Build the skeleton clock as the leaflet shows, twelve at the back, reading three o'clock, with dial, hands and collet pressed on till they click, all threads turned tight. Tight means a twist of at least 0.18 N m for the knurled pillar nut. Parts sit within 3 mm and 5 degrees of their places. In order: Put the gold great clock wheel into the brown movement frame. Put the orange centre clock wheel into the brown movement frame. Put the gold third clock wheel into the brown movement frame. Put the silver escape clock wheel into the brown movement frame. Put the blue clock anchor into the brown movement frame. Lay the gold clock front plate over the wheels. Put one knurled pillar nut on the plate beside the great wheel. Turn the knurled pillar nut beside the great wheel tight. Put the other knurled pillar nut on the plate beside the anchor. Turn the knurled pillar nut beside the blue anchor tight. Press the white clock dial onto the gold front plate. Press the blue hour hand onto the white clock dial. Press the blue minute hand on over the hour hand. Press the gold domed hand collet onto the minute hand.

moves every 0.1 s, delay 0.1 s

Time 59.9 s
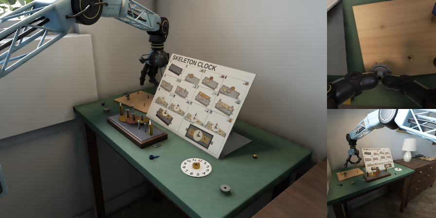C524 R490599549500600499440501580005t500483659i530595676m500511660r470602674e433499451

R470482470500494500500
R479484459499489500500
R489487452499486500500
R495489449499485500500
R500491448499484500500
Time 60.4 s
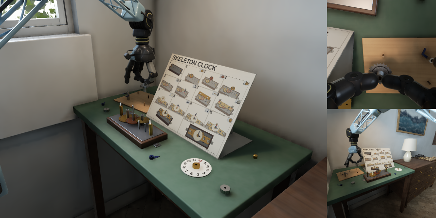C524 R477591530502600500427502568005t500483659i530595676m500511660r470602674e427473434

R504493449499484500500
R506494449498483500500
R507495448498483500500
R507497448499483500500
R507498448499483500500
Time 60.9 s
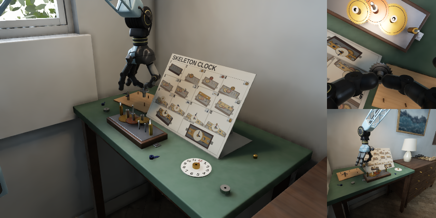C524 R480588502504600499409504542005t500483659i530595676m500511660r470602674e427458415

R506500449499483500500
R504503450499484500500
R497508451499486500500
R492512455499488499500
R486513467499490499500
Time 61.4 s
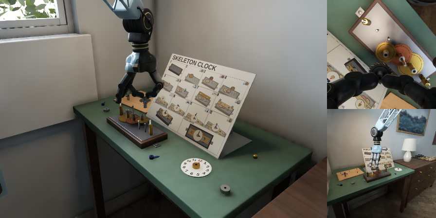C524 R481590475505600500401505513005t500483659i530595676m500511660r470602674e426449399

R483513480500492500500
R489509491
hold
R500499500
hold
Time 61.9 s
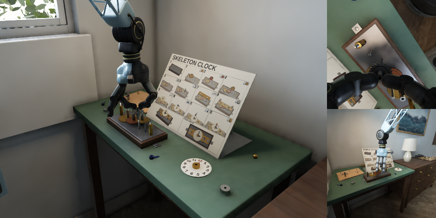C524 R476595467506600501400506504005t500483659i530595676m500511660r470602674e424447396

R500500500
R501503500499500500500
R501506500
R500506500499500501500
R500506499
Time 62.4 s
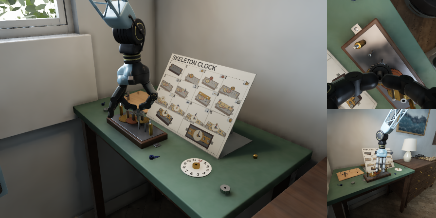C524 R476597467505600499400505504005t500483659i530595676m500511660r470602674e425448397

R500508500500500500500
R500511500
R500514500
R500516500
R500514500
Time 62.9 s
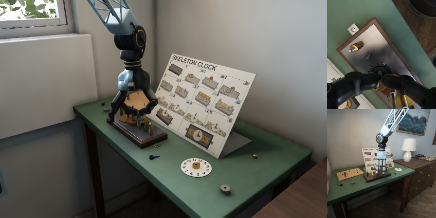C524 R476603467505600499400505504005t500483659i530595676m500511660r470602674e428451400

R500510500
hold
R500501500
hold
hold
Rt500507496m500491496r500505497
